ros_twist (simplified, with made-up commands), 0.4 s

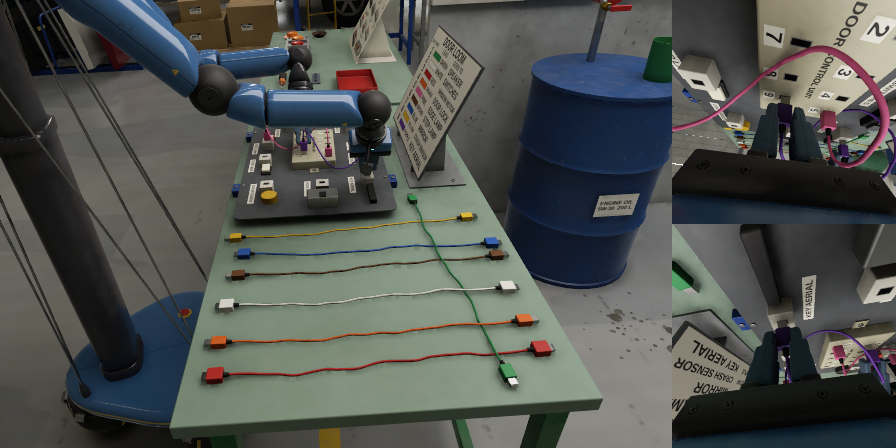R 652 -233 88, 14 53 -83, -97 26 0, 18. L 540 -32 89, -15 -56 -82, 97 -26 0, 18. Base. Camera 280 -1225 634, 23 79 -56, 95 -30 -4

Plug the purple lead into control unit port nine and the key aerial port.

right_twist: {linear: {x: 0.000, y: 0.000, z: -0.008}, angular: {x: 0.00, y: 0.00, z: 0.00}}
right_gripper: {position: 0.000}
left_twist: {linear: {x: 0.000, y: 0.000, z: -0.006}, angular: {x: 0.00, y: 0.00, z: 0.00}}
left_gripper: {position: 0.000}
cmd_vel: {linear: {x: 0.000, y: 0.000}, angular: {z: 0.000}}
